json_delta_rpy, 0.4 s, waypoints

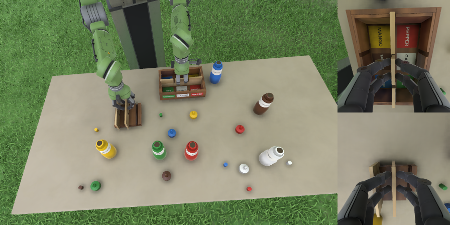R 410 -196 821, 0 0 -100, 23 97 0, 10, tips 18 -13 147, 18 14 147, -18 14 147, -18 -14 147. L 362 109 820, -2 1 -100, 96 -30 -2, 6, tips 19 9 147, 18 -12 147, -18 -11 146, -18 11 146. Base. Camera 929 -104 1595, -46 10 -88, 31 95 -5

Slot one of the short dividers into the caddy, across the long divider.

{"right": {"position": {"x": -0.1, "y": -0.1, "z": -2.7}, "grip": 0.00, "thumb": {"thumb_x": 0.0, "thumb_y": 4.5, "thumb_z": -1.2}, "index": {"index_x": 0.0, "index_y": -7.1, "index_z": -1.7}, "middle": {"middle_x": 0.0, "middle_y": -9.8, "middle_z": -1.7}, "ring": {"ring_x": 0.0, "ring_y": 9.4, "ring_z": -1.8}}, "left": {"position": {"x": -0.1, "y": 0.4, "z": 17.2}, "rotation": {"roll": 0.0, "pitch": 0.1, "yaw": 0.2}, "grip": 0.19, "thumb": {"thumb_x": 0.0, "thumb_y": 10.6, "thumb_z": 0.0}, "index": {"index_x": 0.0, "index_y": -6.7, "index_z": 0.0}, "middle": {"middle_x": 0.0, "middle_y": -8.6, "middle_z": 0.0}, "ring": {"ring_x": 0.0, "ring_y": 9.4, "ring_z": 0.1}}, "base": {"forward": 0.1, "left": 0.0, "turn_left": 0.0}}
